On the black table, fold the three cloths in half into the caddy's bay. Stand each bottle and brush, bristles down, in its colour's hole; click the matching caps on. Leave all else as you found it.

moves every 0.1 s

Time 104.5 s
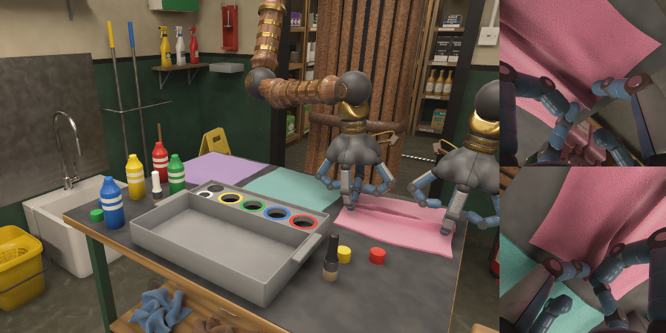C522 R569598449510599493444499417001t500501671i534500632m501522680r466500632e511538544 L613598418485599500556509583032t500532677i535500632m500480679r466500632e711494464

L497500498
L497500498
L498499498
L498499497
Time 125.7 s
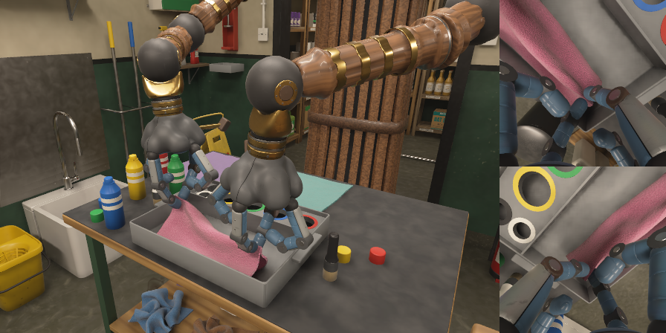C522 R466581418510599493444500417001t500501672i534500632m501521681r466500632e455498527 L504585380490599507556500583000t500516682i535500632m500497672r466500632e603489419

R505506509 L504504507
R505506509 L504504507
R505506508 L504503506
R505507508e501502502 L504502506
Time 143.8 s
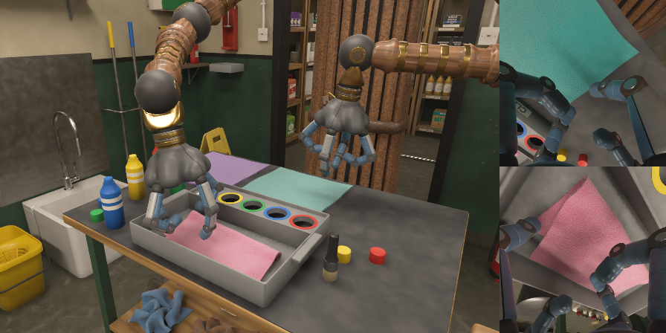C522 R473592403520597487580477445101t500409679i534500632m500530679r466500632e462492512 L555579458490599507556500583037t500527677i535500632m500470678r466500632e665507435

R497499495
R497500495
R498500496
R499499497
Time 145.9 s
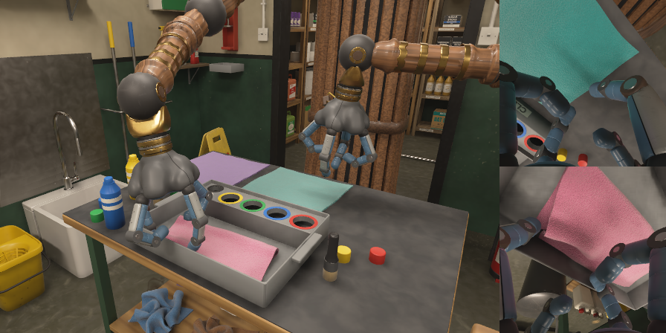C522 R469592393520597487580477445101t500409679i534500632m500530679r466500632e474486499 L556579458490599507556500583037t500527677i535500632m500470678r466500632e665507435

R500499500
hold
hold
hold
R500495503
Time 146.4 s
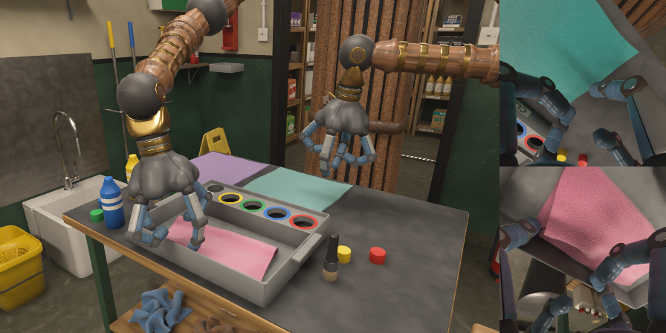C522 R469592392520597487580476445101t500409679i534500632m500530679r466500632e474486498 L556579458490599507556500583037t500527677i535500632m500470678r466500632e665507435

R500490504
R501484504
R502479505
R502478508
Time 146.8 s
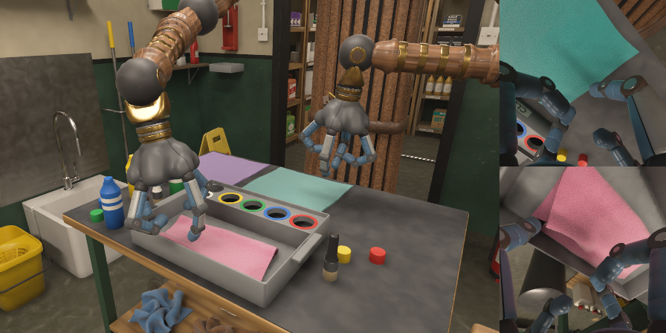C522 R469585393520597486580476445101t500409679i534500632m500530679r466500632e468486502 L555579458490599507556500583037t500527677i535500632m500470678r466500632e665507435

R503479510e484495510
R505480511
R505481512
R505482513
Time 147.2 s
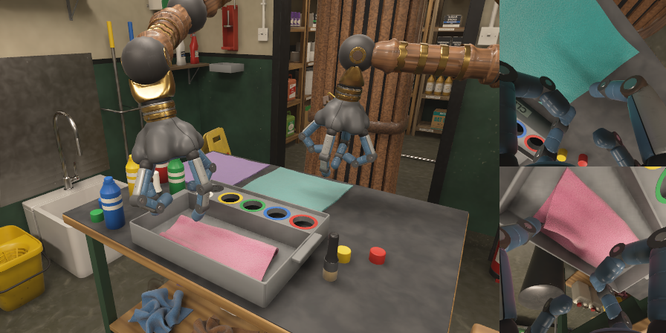C522 R471577398520597486580476445101t500409679i534500632m500530679r466500632e460485509 L555579458490599507556500583037t500527677i535500632m500470678r466500632e665508435

R505482512
R505485510
R504490508
R502495505
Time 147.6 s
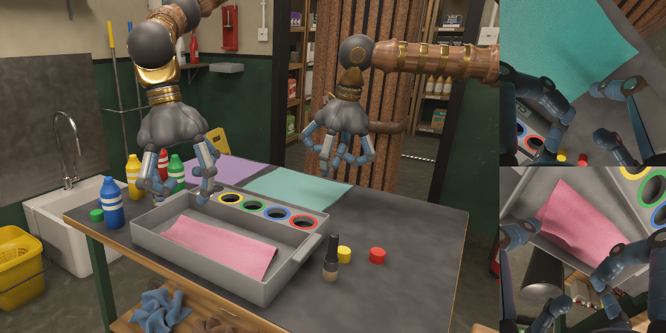C522 R473571401520597486580476445101t500409679i534500632m500530679r466500632e455485514 L555579458490599507556500583037t500527677i535500632m500470678r466500632e665508435

hold
hold
hold
Rt500525501
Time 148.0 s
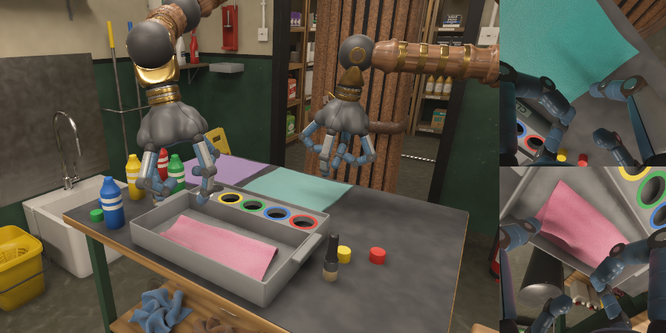C522 R473571401520597486580476445100t500410679i534500632m500530679r466500632e455485514 L555579458490599507556500583037t500527677i535500632m500470678r466500632e665508435

Rt500522502
Rt500520501
Rt500516501
Rt500516500
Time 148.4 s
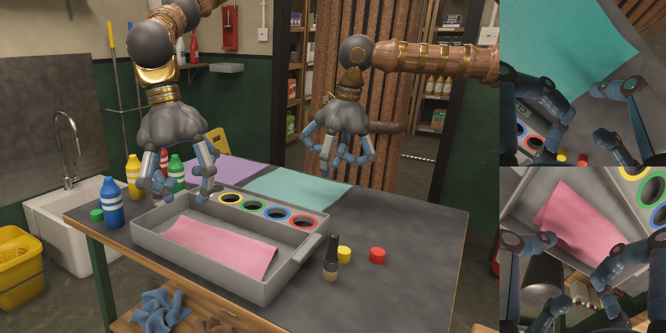C522 R473571401520597486580476445071t500439681i534500632m500530679r466500632e455485514 L555579458490599507556500583037t500527677i535500632m500470678r466500632e665508435

Rt500515500
Rt500515499
Rt500515499
Rt500514498
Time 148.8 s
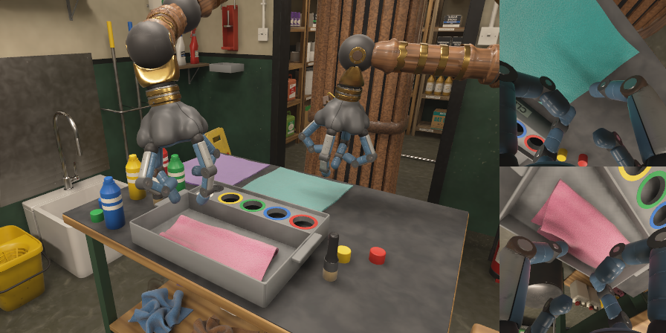C522 R473571401520597486580476445052t500459680i534500632m500530679r466500632e455485514 L555579458490599507556500583037t500527677i535500632m500470678r466500632e665508435

hold
hold
Lt500505500
hold
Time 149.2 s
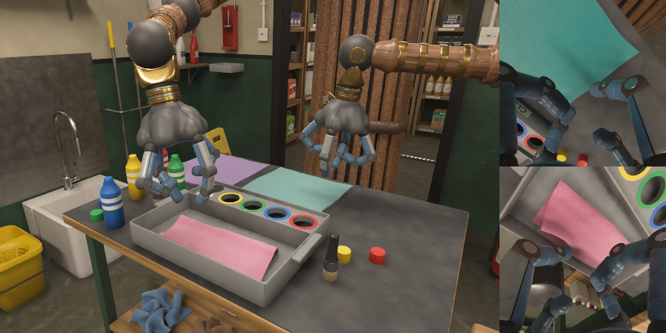C522 R473571401520597486580476445046t500465679i534500632m500530679r466500632e455485514 L555579458490599507556500583040t500530677i535500632m500470678r466500632e665508435

hold
Lt500501499
hold
hold
hold
Lt500500501
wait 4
L499500501
hold
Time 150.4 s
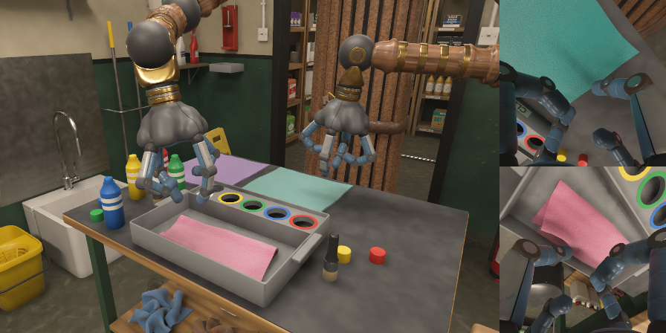C522 R473571401520597486580476445045t500465679i534500632m500530679r466500632e455485514 L555579458490599507556500583042t500532677i535500632m500470678r466500632e665508435

hold
hold
R503499508500503500500
R506499515501507500500 L500500502
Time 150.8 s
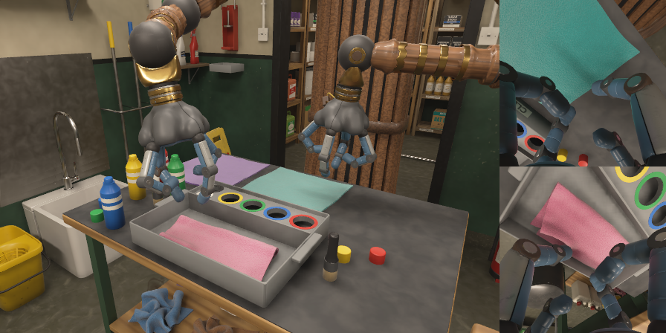C522 R474571403520597486578476443045t500465679i534500632m500530679r466500632e454485515 L555579458490599507556500583042t500532677i535500632m500470678r466500632e665508435

R510499523503512499500e492506516 L500501502
R512499528503516499500e490508521
R513499531503517499500e491511524 L500501501
R513499531504517498500 L500501501
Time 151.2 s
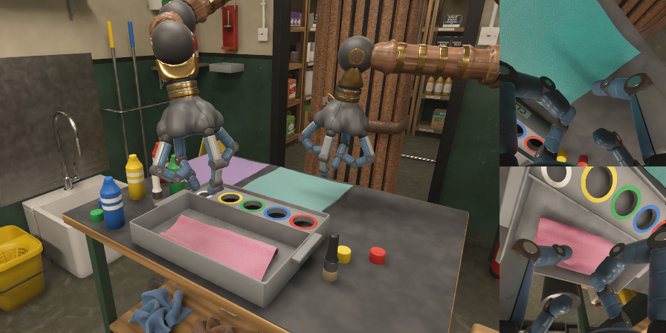C522 R479571415517597486562478425045t500465679i534500632m500530679r466500632e449489526 L555580458490599507556500583042t500532677i535500632m500470678r466500632e665508436

R512500531504517498500 L501501501
R513500531504517499500 L501502500
R513499531504517499500
R513500531504517498500e498511519 L500501501
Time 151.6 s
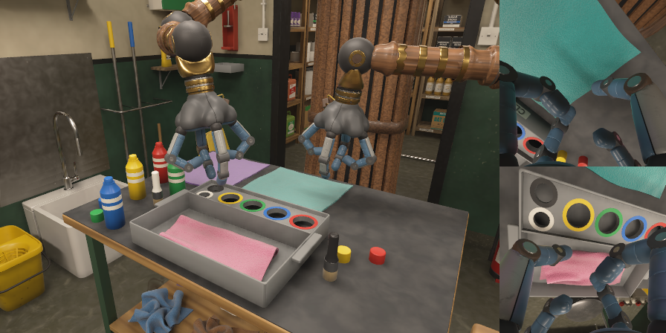C522 R484571428515598486539481410045t500465679i534500632m500530679r466500632e447496538 L555580458490599507556500583042t500532677i535500632m500470678r466500632e665508436

R513500531504517498500 L500501501
R513499531505517499500 L500501501
R513499530505517499500 L501501501
R513500530504517499500 L501502501
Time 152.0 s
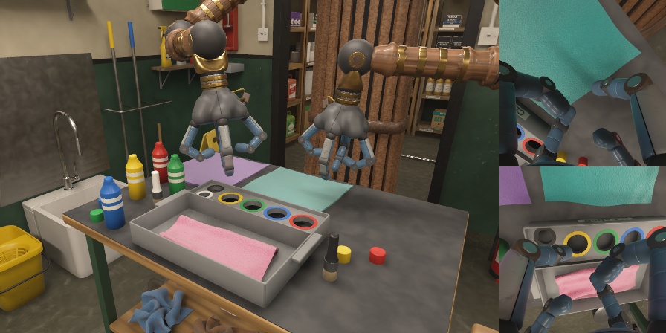C522 R489571441513598488514486402045t500465679i534500632m500530679r466500632e448502548 L555581458490599507556500583042t500532677i535500632m500470678r466500632e665508436

R513500530504517499500
R513500531504517499500e506513519 L500501501
R513501530504517499500 L500502500
R513502529504516499500 L501502500
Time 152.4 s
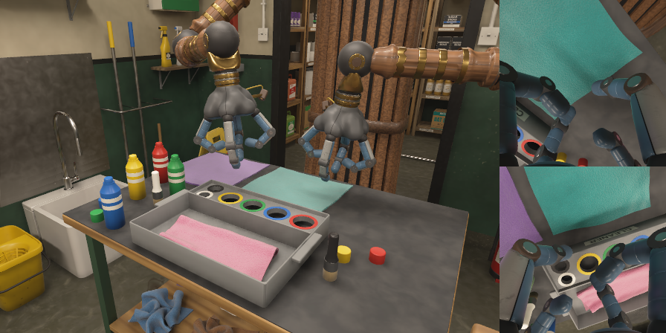C522 R495571454512599490487491401045t500465679i534500632m500530679r466500632e450509558 L555582458490599507556500583042t500532677i535500632m500470678r466500632e665508436

R513504529504516499500 L501502501
R513506529504517499500 L500503501
R514510531504515499500e513516523 L500505501
R516515534503512499500e512514526 L501507501
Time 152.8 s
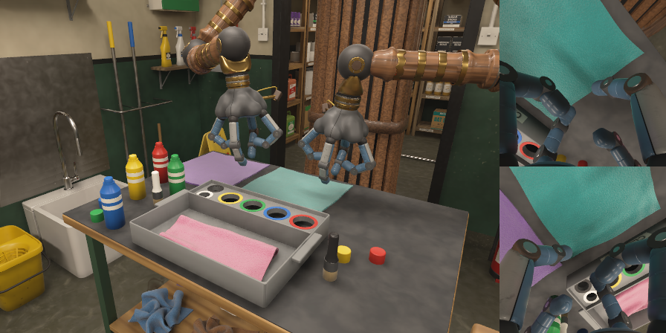C522 R501575468511599492464496407045t500465679i534500632m500530679r466500632e456517569 L555584458490599507556500583042t500532677i535500632m500470678r466500632e665508436

R517520534502511500500 L501509501
R517523533502510500500 L500510501
R518525532502509499500 L500511501
R517525531502509499500 L501511501
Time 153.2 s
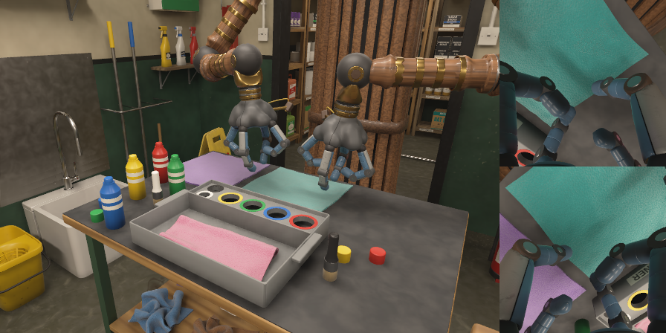C522 R508586482511599492450498413045t500465679i534500632m500530679r466500632e463523583 L555589458490599507556500583042t500532677i535500632m500470678r466500632e665510438

R513520525502508500500 L501508500
R509514518502506500500 L500505500
R505507510 L500503500
R502502503
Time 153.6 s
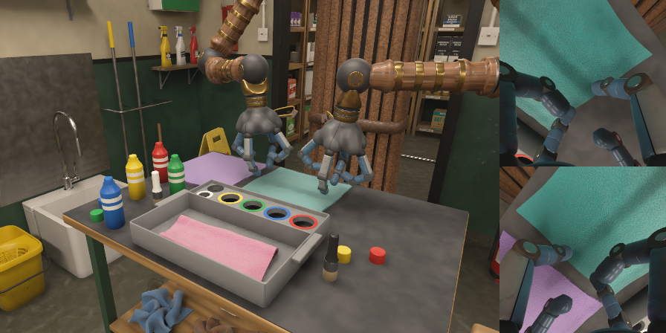C522 R512591488510599493444500417045t500465679i534500632m500530679r466500632e466525590 L555591458490599507556500583042t500532677i535500632m500470678r466500632e665510438

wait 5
R500500501
hold
R500500501
hold
hold
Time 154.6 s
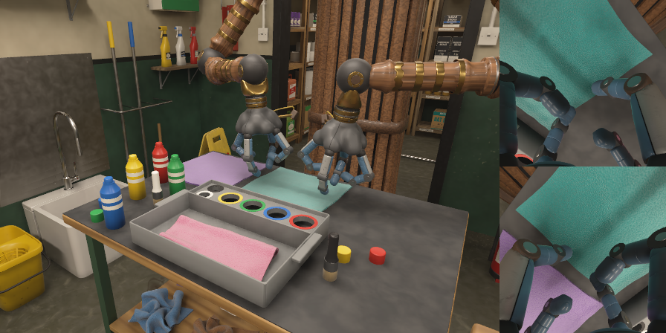C522 R511591488510599493444500417045t500465679i534500632m500530679r466500632e466525590 L555591458490599507556500583042t500532677i535500632m500470678r466500632e665510438

R501502501500501500500 L500502501500501500500
R501505502 L500505501499502501500
R501509503500502500500 L499509500499502501500
R500511503499503501500 L499510500499503501500
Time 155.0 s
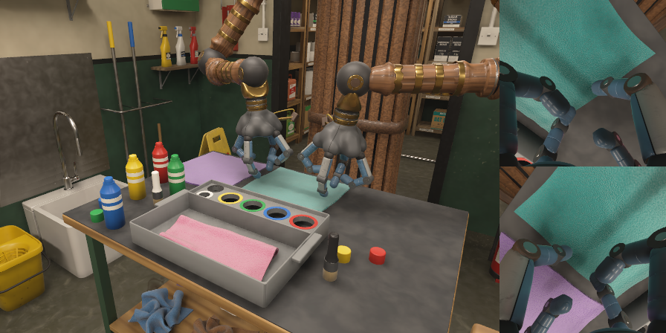C522 R512594489510599493443500418045t500465679i534500632m500530679r466500632e467525590 L555594458489599506558501582042t500532677i535500632m500470678r466500632e665511438

R500510502499503501500 L499509500
R501508502 L499508500499501501500
R501506501 L500507501
R500505501 L500505501
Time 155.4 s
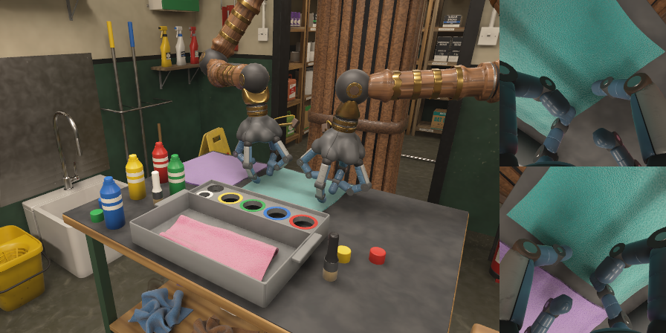C522 R512598489509599492440499420045t500465679i534500632m500530679r466500632e467526592 L555598457489599505560503580042t500532677i535500632m500470678r466500632e664511439

R500503501 L500503501
R500502501 L500502501
R501502501
hold
hold
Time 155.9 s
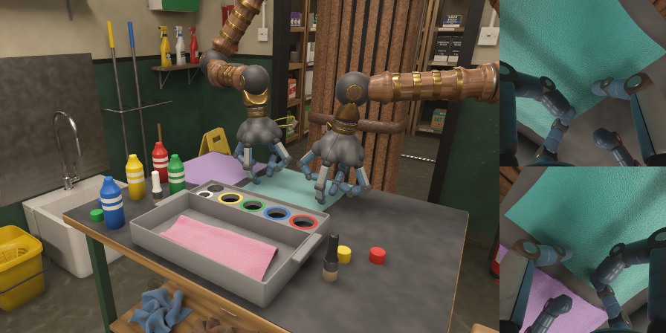C522 R512599489509599492440499420045t500465678i534500632m500530679r466500632e468526592 L555599457489599505560503580042t500532677i535500632m500470678r466500632e664511439

L500501501
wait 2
Lt500493502m500506500
Lt500495504
Lm500506500
Lt500495503m500506500
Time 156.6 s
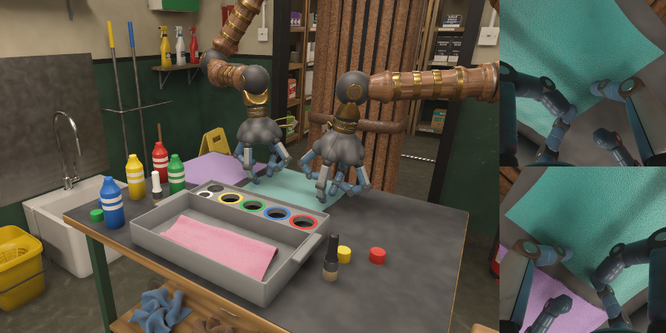C522 R512599489509599492440499420045t500465678i534500632m500530679r466500632e468526592 L555598458489599506560502580034t500528681i535500632m500475679r466500632e664511439

L499504499t500492501m500506500
Lt500490499m500506500
Lt500486496m500506500
Lt500484494m500506500
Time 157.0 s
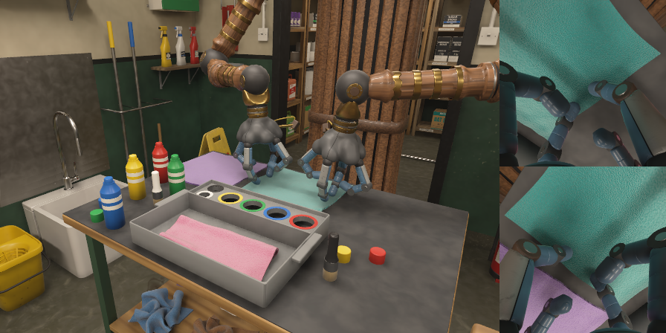C522 R512599489509599492440499420045t500465678i534500632m500530679r466500632e468526592 L555598458490599507560501580024t500525683i535500632m500481679r466500632e664511439

Lt500483494m500506499
Lt500483493m500506499
L499503499498500501500m500507498
Lm500507498
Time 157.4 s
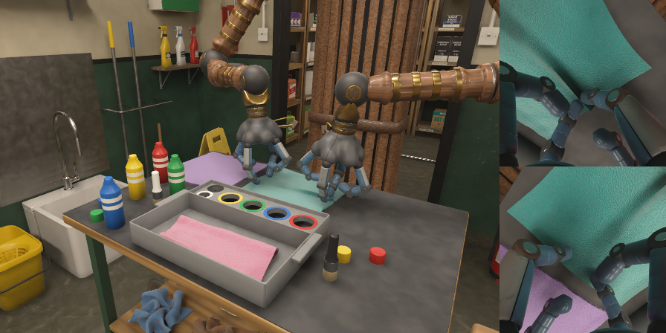C522 R512599489509599492440499420045t500465678i534500632m500530679r466500632e468526592 L555599457489599506560502580002t500509678i535500632m500487678r466500632e664511439

Rt500507502m500494500 Lm500507497
Rt500508501
Rt500508502m500494500
Rt500506502m500494500
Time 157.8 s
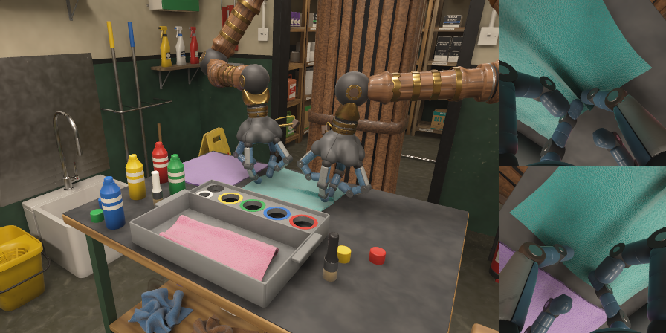C522 R512598489510599493441500420038t500468681i534500632m500526679r466500632e468526592 L555599457489599505560503580002t500509678i535500632m500488679r466500632e664511439

Rt500507502m500494500
Rt500511499m500494500
Rt500514496m500494500
Rt500520492m500494500
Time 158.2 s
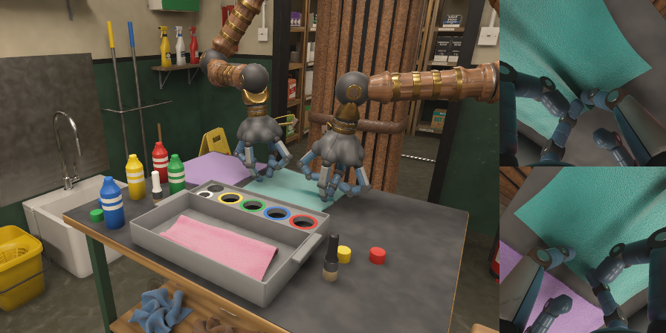C522 R512598490511599494441501419029t500471684i534500632m500520680r466500632e468526591 L555599457488599505560503580002t500509678i535500632m500488679r466500632e664511439

Rt500521492m500494499
Rt500518492m500492498
Rt500513495m500492497
Rt500508497m500492497
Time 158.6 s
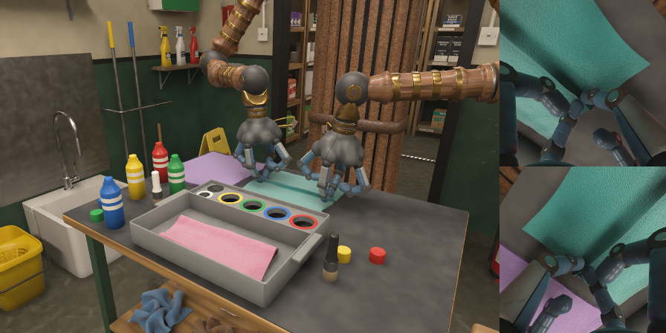C522 R512599489510599492440500420003t500490678i534500632m500513679r466500632e468526591 L555599457489599505560503580002t500509678i535500632m500488679r466500632e664511439

Rt500506497
Rt500505497
R500500501 L500500500
R500498501 L501498500
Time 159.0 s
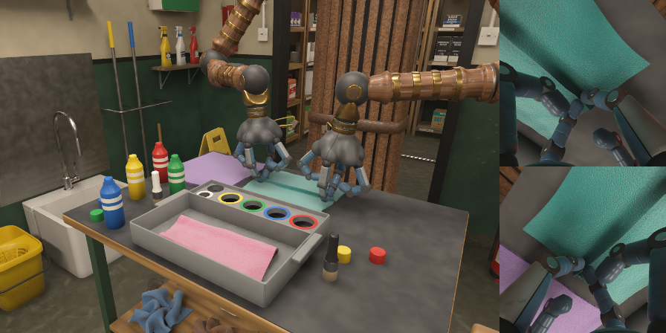C522 R512598489509599492440499420002t500491678i534500632m500512679r466500632e468526592 L555599457489599505560503580002t500509678i535500632m500488679r466500632e664511439

R500494501 L501494501
R500491501 L501491501
R500490501 L500489501
R500489500 L500489501
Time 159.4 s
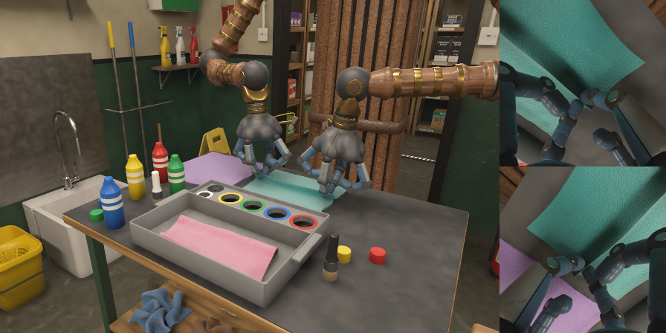C522 R512595489509599492440499420002t500491678i534500632m500512679r466500632e467525592 L555595457489599505560503580002t500509678i535500632m500488679r466500632e664511438

R501489500 L500489501
R501490501 L501489500
R501490501 L501490500
R501489501 L500490500
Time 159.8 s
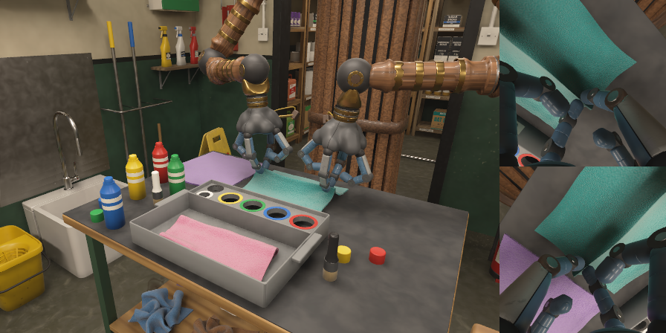C522 R512591489509599492440499420002t500491678i534500632m500512679r466500632e466525591 L555591457489599505560503580002t500509678i535500632m500488679r466500632e665510437

R500491501 L500491501
R500494501 L500494502
R500496501 L500497501
hold
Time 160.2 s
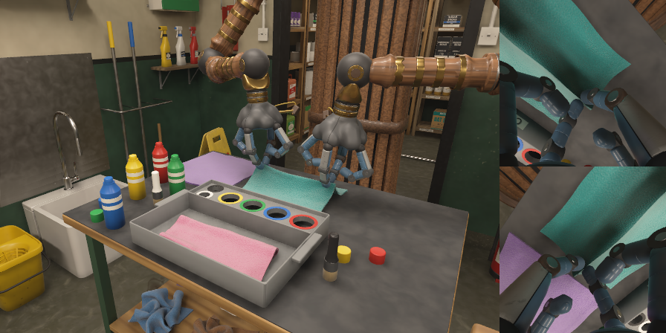C522 R512588489509599492440499420002t500491678i534500632m500512679r466500632e466525591 L554588457489599505560503580002t500509678i535500632m500488679r466500632e665509437

L501499501
hold
hold
R501495500 L500495500e498497496
R500490500 L500490500500499500500e498496495
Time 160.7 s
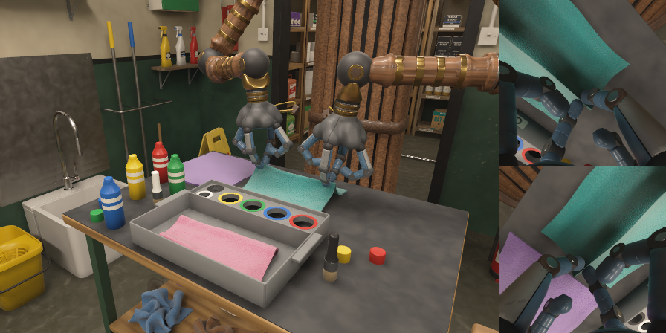C522 R512587489509599492440499420002t500491678i534500632m500512679r466500632e466525591 L555587457489599505560503580002t500509678i535500632m500488679r466500632e665508436

R499484500500499500500 L500484499
R499480499 L499479499501499500500
R499477499500499500500 L499477500501499499500
R500477499 L499477499
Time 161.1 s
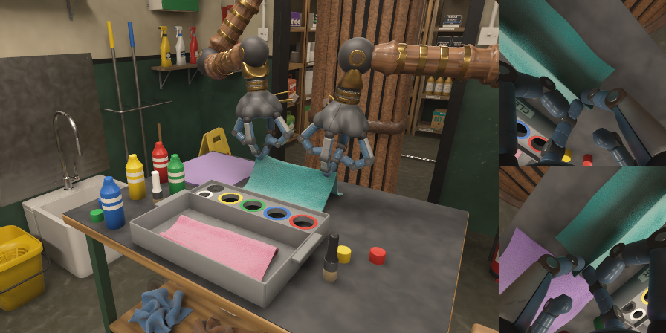C522 R511579488510599492441499419002t500491678i534500632m500512679r466500632e465524589 L554579457489599506558502581002t500509678i535500632m500488679r466500632e664507434

R499478499501499500500 L500477499500499499500
R499478498501498500500 L499478498
R498479497e487491487 L498478497501499500500
R497479495500499500500e477483484 L497479495501498500500
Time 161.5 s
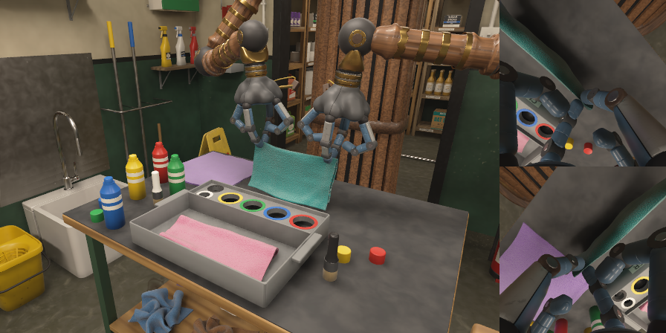C522 R510569487510599493443500418002t500491678i534500632m500512679r466500632e462523585 L554569455490599506557501582002t500509678i535500632m500488679r466500632e663505432

R494479492e473479481 L494479493
R492479488500499499500e475478479 L492479489500499499500
R489481483e477478477 L490481485
R486483480e475474475 L488483482
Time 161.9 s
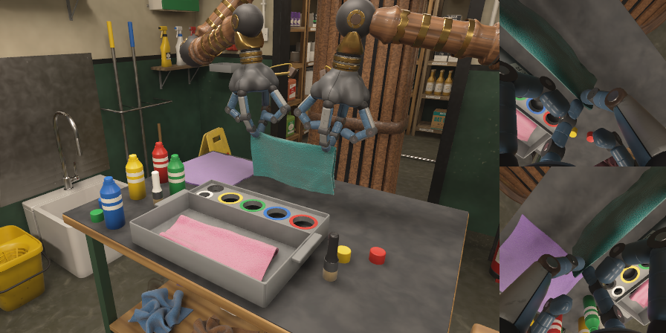C522 R507560481510599493444500417002t500491678i534500632m500512679r466500632e451513575 L550560450490599507556500583002t500509678i535500632m500488679r466500632e659502428

R485485478e480477477 L487485480
R485487477 L486487479
R484489476 L486490478
R484491476 L486491478e487490489
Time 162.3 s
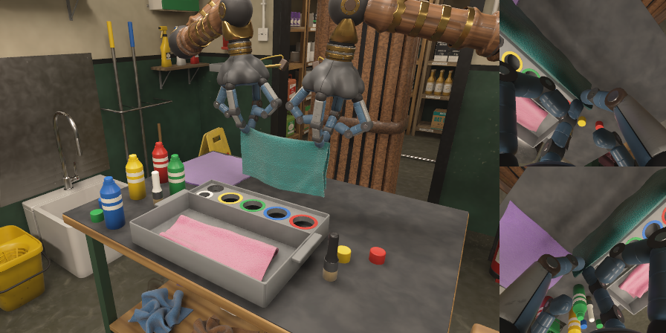C522 R500555471511599494444501417002t500491678i534500632m500512679r466500632e446506566 L544555441490599507556500583002t500509678i535500632m500488679r466500632e653499424

R485493478 L486492479e488489489
R486495479 L487494479
R487496480 L487496480
R487497481 L487497480
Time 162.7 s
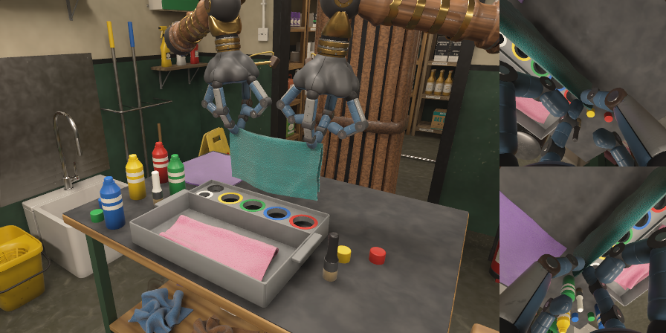C522 R494552461511599494444501417002t500491678i534500632m500512679r466500632e444502559 L538552431490599507556499583002t500509678i535500632m500488679r466500632e648495420

R487498481e497491485 L487499481
R487499481499500501500e497490485 L488499481
R487499480e498491485 L487500481
R488499481e499493485 L488499481
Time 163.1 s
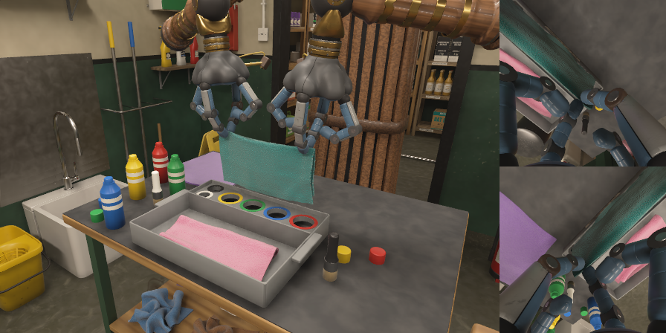C522 R487552451510599494444500417002t500491678i534500632m500512679r466500632e443498552 L532552422490599507556499583002t500509678i535500632m500488679r466500632e642492418

R490499485e499495488 L490499485
R493499490e500496491 L493499489
R496499495
L500499500
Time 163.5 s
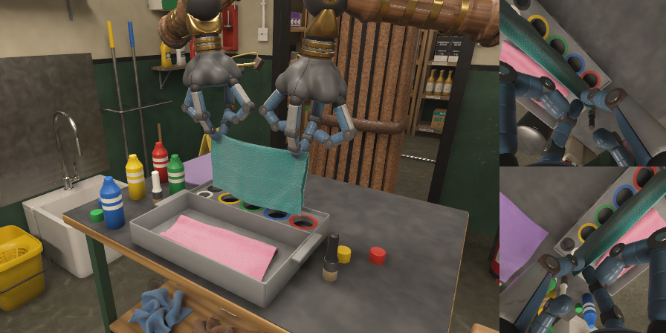C522 R484552446510599494444500417002t500491678i534500632m500512679r466500632e443497549 L528552416490599507556500583002t500509678i535500632m500488679r466500632e639491416

hold
hold
hold
hold
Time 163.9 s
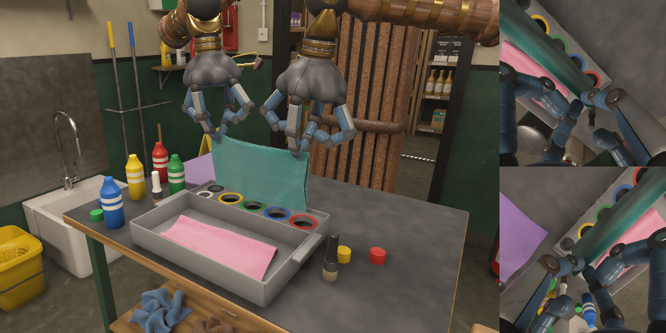C522 R484552446510599493444500417002t500491678i534500632m500512679r466500632e443497549 L528552416490599507556500583002t500509678i535500632m500488679r466500632e639491416

R499500498 L498500498
R497502495 L496501495
R494504491 L494504491
R491505489 L493506488
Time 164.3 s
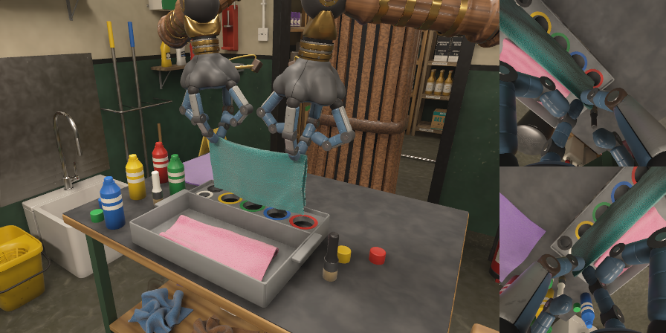C522 R483553444510599493444500417002t500491678i534500632m500512679r466500632e443496547 L527553414490599507556500583002t500509678i535500632m500488679r466500632e637491416

R491506488 L492507488
R492507488 L492507489e489497498
R493509489 L492508489e490497498
R493510490 L493509489
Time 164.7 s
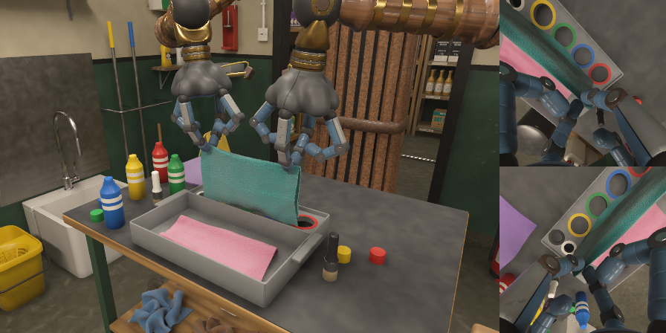C522 R479557438510599493444500417002t500491678i534500632m500512679r466500632e444496543 L523557408490599507556500583002t500509678i535500632m500488679r466500632e634490416

R493510491 L493510490
R493510491 L493511490
R493511490 L493511491
R493511490e502496489 L493511491
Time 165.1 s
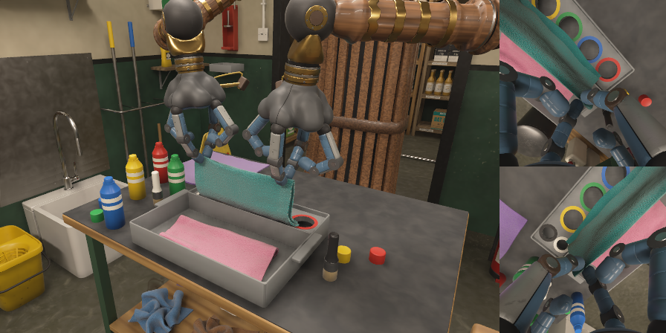C522 R475562433510599494444500417002t500491678i534500632m500512679r466500632e446496540 L519562403490599507556500583002t500509678i535500632m500488679r466500632e629491416

R493510490 L494510490
R493510491 L494510490
R494511490 L493511491
R493511490 L493511491
